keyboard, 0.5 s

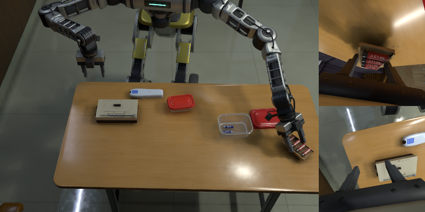R -297 1078 1073, 0 100 0, 100 0 0, 66. L 546 1200 778, 39 77 -51, 79 0 61, 65. Base. Camera 1755, -1 77 64, 100 1 0

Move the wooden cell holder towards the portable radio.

L> a109 r44 w29 e33 x4
